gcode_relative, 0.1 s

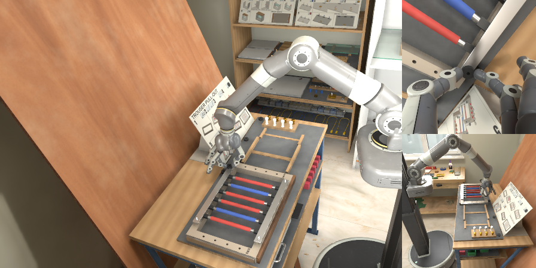R 689 -55 948, 4 1 -100, 96 27 4, 19, tips 0 -24 176, 30 95 176, 0 19 177, -30 100 175. Base. Camera 372 1226 2060, 26 -78 -58, -97 -23 -12

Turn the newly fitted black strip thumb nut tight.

G91 G1 X0.0 Y0.0 Z0.0 A0.0 B0.0 C-9.8 S4.2
M100 (thumb) 0.0 -1.6 0.3
M100 (middle) 0.0 1.7 1.1
